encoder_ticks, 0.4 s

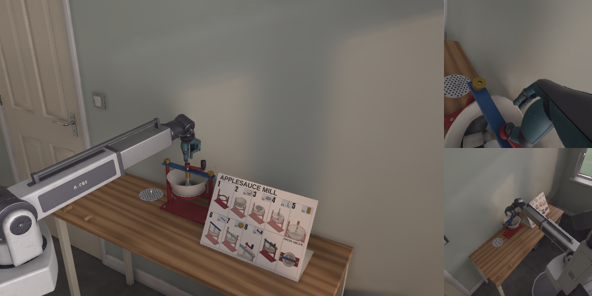R joints -15 95 212 20 -66 -35, 771 270 262, -2 -2 -100, 68 74 -2, 37, tips 16 22 120, 23 74 123, 6 74 123, -8 32 78, -18 32 70. Torso joints 698. Base. Camera 52 -1058 995, 51 75 -41, 83 -56 1
1874,3133,212,2276,1302,1644,37,16,22,120,23,74,123,6,74,123,-8,32,78,-18,32,70,698,0,0,2048

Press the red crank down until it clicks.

1876,3142,206,2283,1305,1640,58,15,7,124,23,83,123,6,84,123,-8,32,77,-17,32,70,697,0,0,2048
